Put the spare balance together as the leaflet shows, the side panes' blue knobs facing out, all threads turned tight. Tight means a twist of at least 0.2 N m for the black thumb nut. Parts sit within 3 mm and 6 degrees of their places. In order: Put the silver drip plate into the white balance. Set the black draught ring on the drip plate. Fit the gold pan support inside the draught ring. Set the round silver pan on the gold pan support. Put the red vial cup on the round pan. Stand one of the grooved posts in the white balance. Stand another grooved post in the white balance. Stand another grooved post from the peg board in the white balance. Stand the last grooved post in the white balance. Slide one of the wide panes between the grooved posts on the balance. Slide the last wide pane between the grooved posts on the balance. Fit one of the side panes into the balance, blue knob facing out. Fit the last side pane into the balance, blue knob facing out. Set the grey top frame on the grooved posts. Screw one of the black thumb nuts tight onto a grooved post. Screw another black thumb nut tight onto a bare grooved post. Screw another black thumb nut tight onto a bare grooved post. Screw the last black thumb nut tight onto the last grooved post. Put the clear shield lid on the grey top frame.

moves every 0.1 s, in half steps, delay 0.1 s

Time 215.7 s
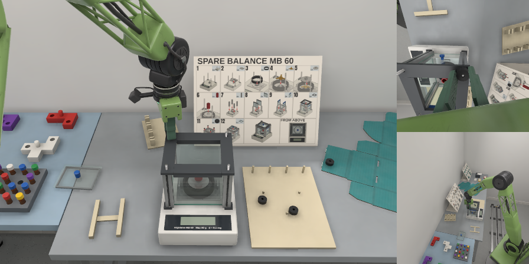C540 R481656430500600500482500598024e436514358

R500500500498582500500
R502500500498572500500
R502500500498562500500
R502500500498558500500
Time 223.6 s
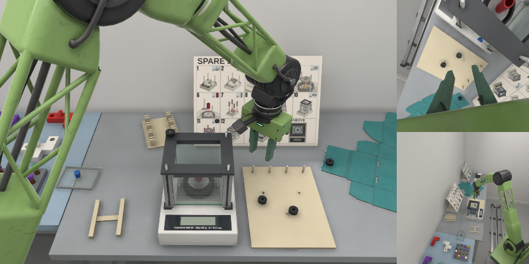C540 R541660412499600500422499563038e469525354

R523576491500434498500
R513586496500434498500
R504592499500434500500
R502590500500438500500
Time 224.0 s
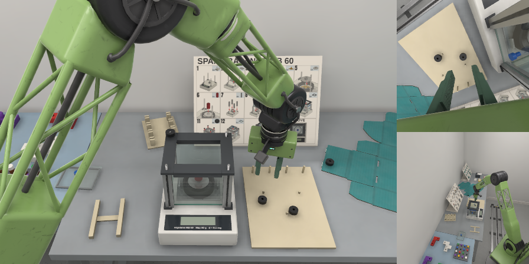C540 R545678410499600500402500518038e479532359

R500580500500444500500
R498560500500458500500
R500538500500474498500
R500514500
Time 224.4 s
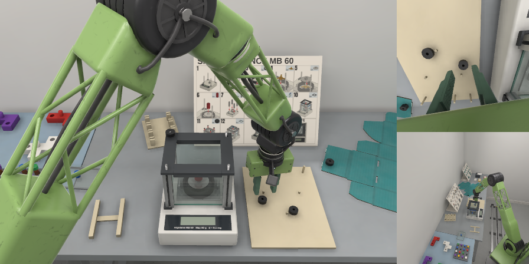C540 R545693410500600500402500481038e487541365

R500504500500498500500
hold
hold
hold
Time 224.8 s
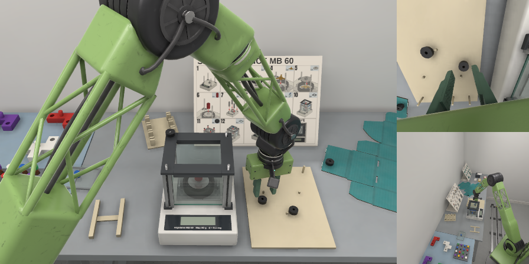C540 R545694410500600500402500480038e487541366

R498508500
R498518500
R498534500500502500500
R498544500500504500500
R500538500
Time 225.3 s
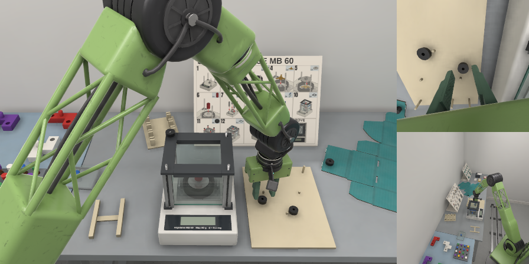C540 R545698410500600500402500480038e489543367

R500524500
R500512500
hold
hold
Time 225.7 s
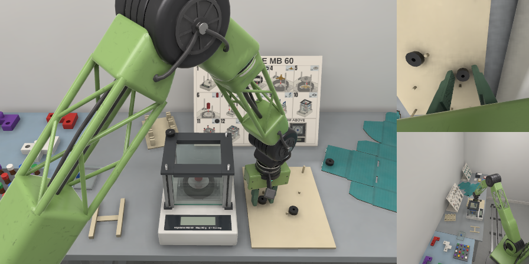C540 R545704410500600500402500481038e492547369

R500498500500500500478
hold
hold
hold
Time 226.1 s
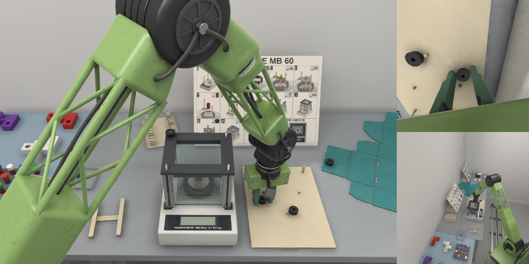C540 R545704410500600500402500481025e492547369

hold
hold
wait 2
R500488500
R500472500500496500500
